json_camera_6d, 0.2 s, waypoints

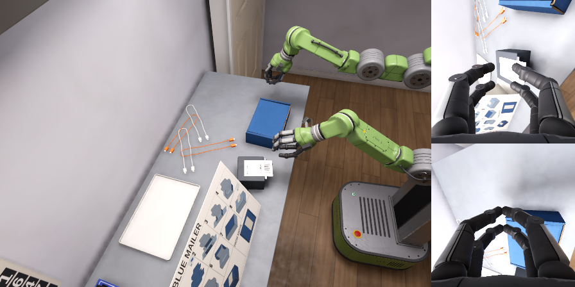R 265 -311 1307, -26 45 86, 86 51 -1, 0, tips 18 -7 147, 18 5 147, -18 6 147, -18 -6 147. L 245 18 1056, -70 33 63, 70 51 50, 28, tips 19 22 147, 18 -22 147, -18 -22 147, -18 22 146. Base. Camera 1036, -9 -61 -79
{"right": {"position": [0.265, -0.311, 1.307], "rotation": [0.443, -0.733, 0.517, 0.859, 0.512, -0.010], "gripper": 0.000, "thumb": [0.018, -0.007, 0.147], "index": [0.018, 0.005, 0.147], "middle": [-0.018, 0.006, 0.147], "ring": [-0.018, -0.006, 0.147]}, "left": {"position": [0.245, 0.018, 1.056], "rotation": [0.156, -0.793, 0.588, 0.699, 0.509, 0.502], "gripper": 0.028, "thumb": [0.019, 0.022, 0.147], "index": [0.018, -0.022, 0.147], "middle": [-0.018, -0.022, 0.147], "ring": [-0.018, 0.022, 0.146]}, "base": [0.000, 0.000, 0.000]}

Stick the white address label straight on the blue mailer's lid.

{"right": {"position": [0.263, -0.311, 1.311], "rotation": [0.443, -0.733, 0.517, 0.860, 0.510, -0.015], "gripper": 0.000, "thumb": [0.018, -0.004, 0.145], "index": [0.018, -0.001, 0.144], "middle": [-0.018, 0.000, 0.144], "ring": [-0.018, 0.000, 0.144]}, "left": {"position": [0.242, 0.018, 1.059], "rotation": [0.160, -0.791, 0.591, 0.699, 0.513, 0.498], "gripper": 0.028, "thumb": [0.019, 0.022, 0.147], "index": [0.018, -0.022, 0.147], "middle": [-0.018, -0.022, 0.147], "ring": [-0.018, 0.022, 0.146]}, "base": [-0.036, -0.015, 0.083]}
